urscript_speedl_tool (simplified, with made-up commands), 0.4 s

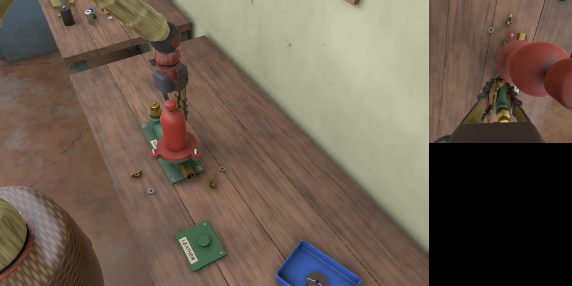R -145 760 853, 1 100 0, -73 1 -68, 20. Camera 902, -3 72 69, 100 3 0

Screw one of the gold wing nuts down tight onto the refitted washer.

speedl(in_tool([0.001, 0.002, -0.001, 0.00, -0.01, -2.08]), a=5)
rq_move(216)
